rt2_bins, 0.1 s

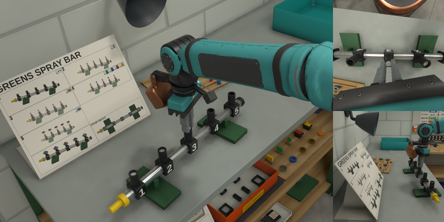R 550 75 123, 0 0 -100, -53 85 0, 15. Base. Camera -133 446 782, 72 -33 -61, -49 -87 -10

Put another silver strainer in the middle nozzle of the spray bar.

0 128 128 128 128 128 128 226 128 128 128
